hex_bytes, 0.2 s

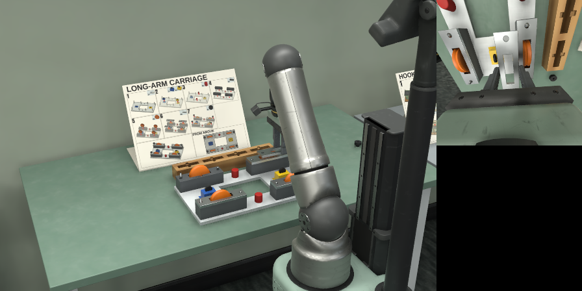R 181 848 1670, 0 100 0, -38 0 93, 41. Base. Camera 959, -1 45 89, 100 3 0

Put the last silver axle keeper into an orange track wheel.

A568557BF7FE7F77E5B74800800800
